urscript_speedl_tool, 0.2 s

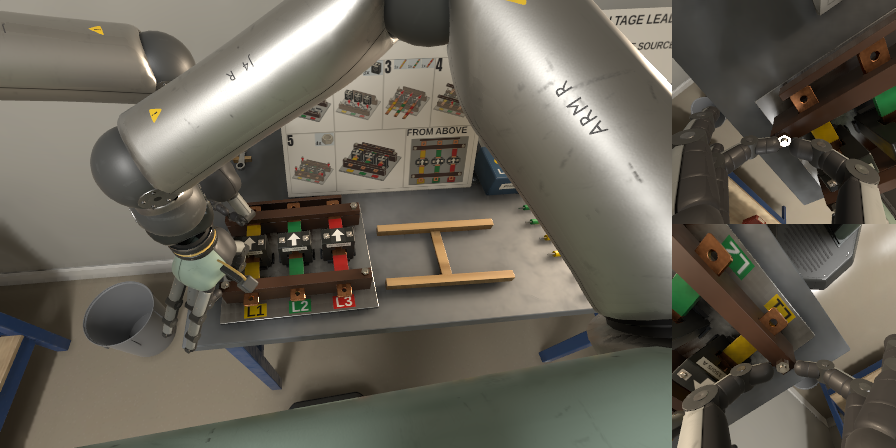R -186 525 225, -1 100 0, -49 -1 -87, 20, tips 0 -20 129, 23 102 129, 0 18 131, -23 103 129. L -203 523 369, 0 100 -1, 86 -1 -52, 8, tips 0 14 129, 23 -78 145, 0 -12 131, -23 -78 145. Base. Head -9 56. Camera 591, 0 83 56, 100 0 0

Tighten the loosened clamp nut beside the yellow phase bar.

speedl(in_tool([0.000, 0.001, 0.004, 0.00, 0.00, 0.00]), a=5) # right
rq_move(214) # right
set_thumb([0.000, 0.000, 0.000]) # right
set_index([0.000, 0.000, 0.000]) # right
set_middle([0.000, 0.000, 0.000]) # right
set_ring([0.000, 0.000, 0.000]) # right
speedl(in_tool([-0.008, -0.011, -0.178, 0.00, 0.00, 0.00]), a=5) # left
rq_move(230) # left
set_thumb([0.000, 0.012, 0.000]) # left
set_index([0.000, -0.018, -0.010]) # left
set_middle([0.000, -0.011, 0.001]) # left
set_ring([0.000, -0.015, -0.007]) # left
set_base([0.000, 0.000, 0.00])
set_head([0.00, 0.00])
